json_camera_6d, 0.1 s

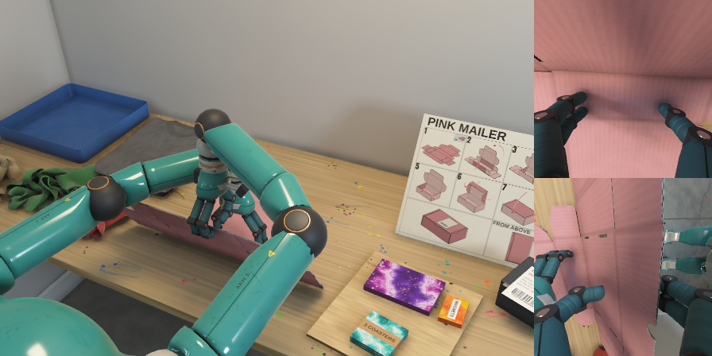R -111 109 1245, -3 89 46, -48 39 -79, 44, tips 0 -31 129, 12 30 131, -12 30 131. L -69 150 1426, 1 86 51, -88 -24 42, 99, tips 0 59 146, 12 -57 147, -12 -58 147. Base. Camera 954, -4 -82 -57
{"right": {"position": [-0.111, 0.109, 1.245], "rotation": [0.878, 0.241, -0.415, -0.479, 0.390, -0.787], "gripper": 0.044, "thumb": [0.000, -0.031, 0.129], "index": [0.012, 0.030, 0.131], "middle": [-0.012, 0.030, 0.131]}, "left": {"position": [-0.069, 0.150, 1.426], "rotation": [-0.484, 0.447, -0.752, -0.875, -0.235, 0.423], "gripper": 0.099, "thumb": [0.000, 0.059, 0.146], "index": [0.012, -0.057, 0.147], "middle": [-0.012, -0.058, 0.147]}, "base": [0.000, 0.000, 0.000]}

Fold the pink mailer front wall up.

{"right": {"position": [-0.106, 0.100, 1.251], "rotation": [0.877, 0.240, -0.416, -0.479, 0.364, -0.799], "gripper": 0.042, "thumb": [0.000, -0.031, 0.130], "index": [0.012, 0.028, 0.131], "middle": [-0.012, 0.029, 0.130]}, "left": {"position": [-0.068, 0.159, 1.433], "rotation": [-0.484, 0.438, -0.757, -0.875, -0.235, 0.423], "gripper": 0.096, "thumb": [0.000, 0.054, 0.146], "index": [0.012, -0.058, 0.147], "middle": [-0.012, -0.060, 0.147]}, "base": [0.000, 0.000, 0.000]}
